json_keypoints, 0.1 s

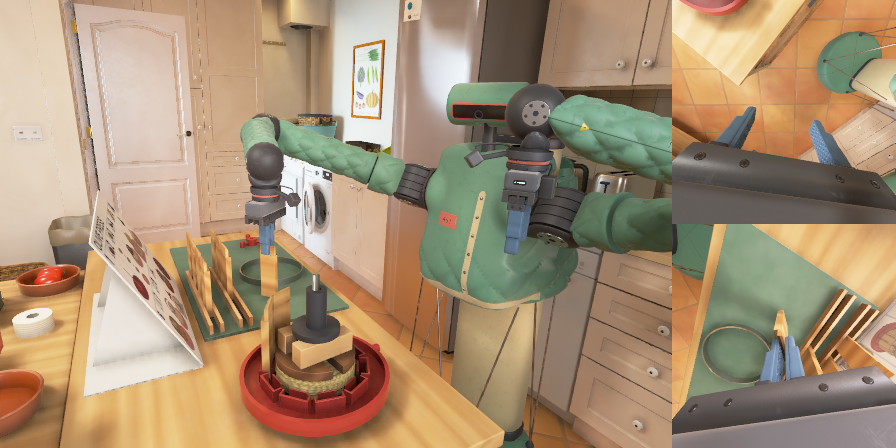R 697 -157 139, 0 0 -100, 86 50 0, 6. L 493 342 260, 0 0 -100, -94 -34 0, 76. Base. Camera 1150 674 476, -60 -75 -28, -79 62 2
{"right": {"points": [696.8, -157.2, 258.6, 685.5, -163.7, 138.6, 707.8, -150.7, 138.6]}, "left": {"points": [492.9, 341.9, 380.4, 447.8, 325.8, 260.5, 537.8, 358.4, 260.4]}, "base": [0.0, 0.0, 0.000]}

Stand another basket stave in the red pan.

{"right": {"points": [698.3, -148.7, 278.5, 690.4, -153.3, 158.5, 707.5, -143.0, 158.6]}, "left": {"points": [492.8, 341.9, 380.4, 447.7, 325.9, 260.4, 537.7, 358.5, 260.4]}}
